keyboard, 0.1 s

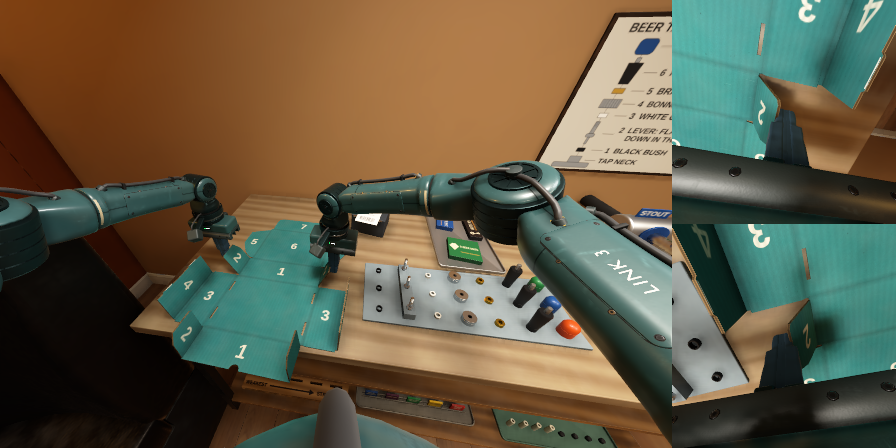R -5 451 418, -1 100 1, -98 -1 20, 0. L -321 451 477, 1 100 2, -98 1 18, 0. Base. Camera 513, 0 59 81, 100 0 0

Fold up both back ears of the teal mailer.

R> a11 w3 L> d12 f1 s3
